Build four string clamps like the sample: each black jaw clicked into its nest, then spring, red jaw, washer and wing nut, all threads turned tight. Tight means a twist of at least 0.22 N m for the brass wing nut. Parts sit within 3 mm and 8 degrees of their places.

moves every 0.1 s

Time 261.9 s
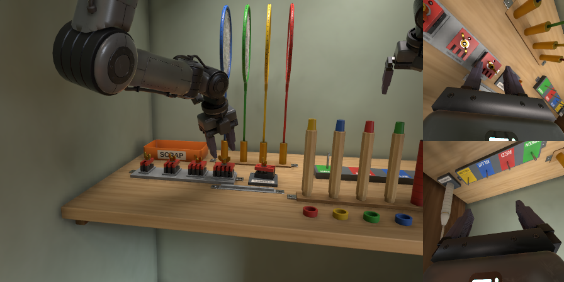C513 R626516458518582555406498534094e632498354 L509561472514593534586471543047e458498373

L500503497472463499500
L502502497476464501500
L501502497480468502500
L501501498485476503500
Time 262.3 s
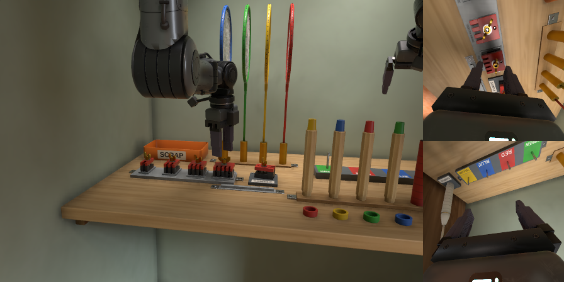C513 R626516458518582555406498534094e632497354 L509561471503600506552494585047e483502381

L502501498491484503500
L501500499496492501500
hold
hold
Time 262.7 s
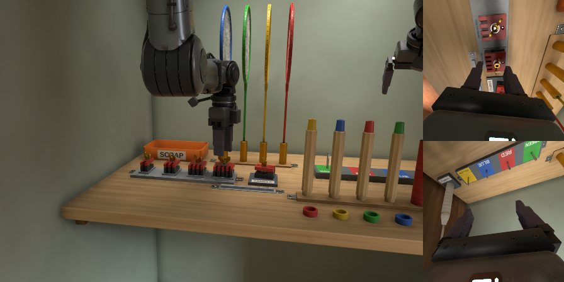C513 R626516458518582555406498534094e632497354 L510561470501600500543500590047e486502384

hold
L500506500
L500512500
L500513500500500501500
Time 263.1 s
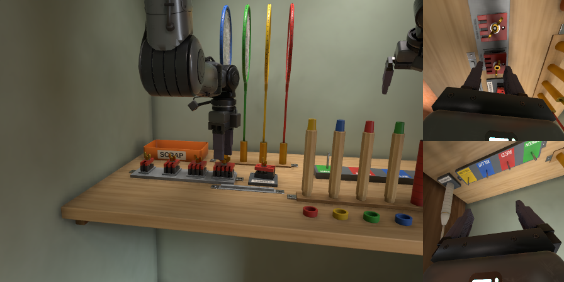C513 R626516458518582555406498534094e632497354 L510564470501600500543500590047e485502385

L501511499
L505508496
L509505493
L512502491
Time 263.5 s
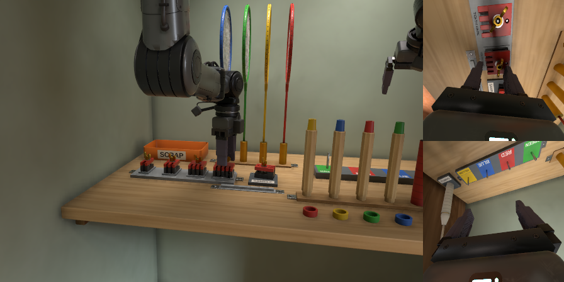C513 R626516458518582554406498534094e632497354 L512568468500600500543500590047e484502384

L511501489
L501501482
L490500477
L485500485
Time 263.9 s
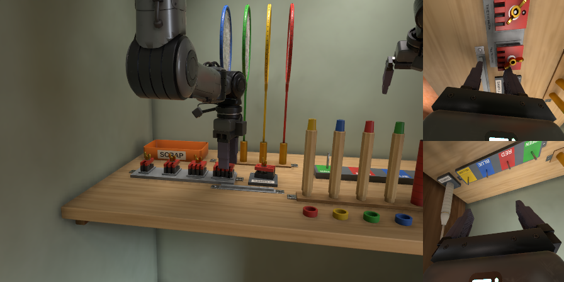C513 R626516458518582555406498534094e632497354 L512568461500600500543500590047e482502378

L483501496
L480500507
L477500511
L478500512
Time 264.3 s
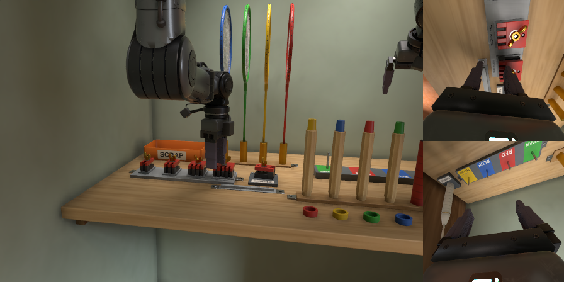C513 R626516458518582555406498534094e632497354 L503568463500600500543500590047e482502377

L485500512
L499500518
L510500523
L516499517
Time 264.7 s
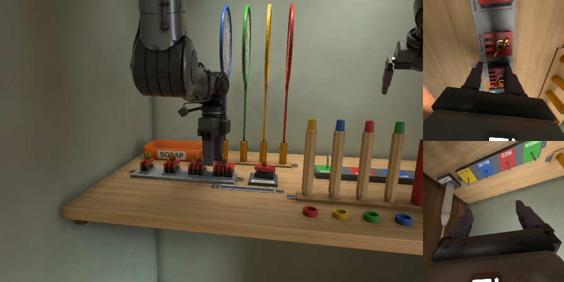C513 R626516458518582555406498534094e632497354 L503568471500600500543500590047e483502384

L517499505
L520500493
L523500488
L522500488
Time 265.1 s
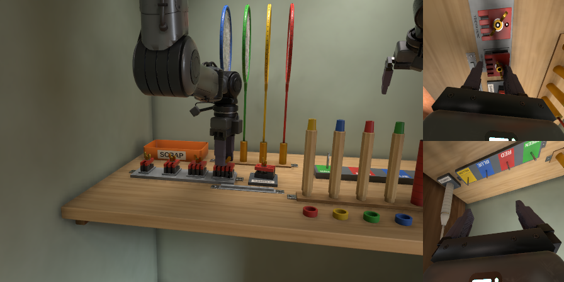C513 R626517458518582555406498534094e632497354 L511568469500600500543500590047e483502385

L515500488
L501501482
L490501476
L485501483
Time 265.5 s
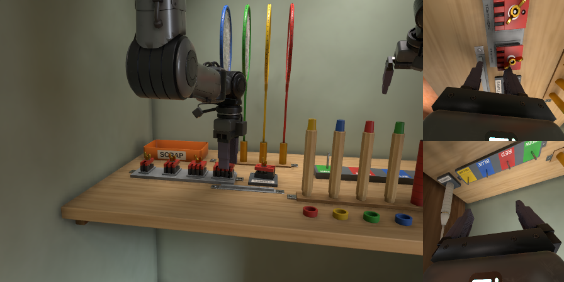C513 R626516458518582555406498534094e632497354 L512568461500600500543500590047e482502378

L482501496
L479500508
L477500512
L478500511
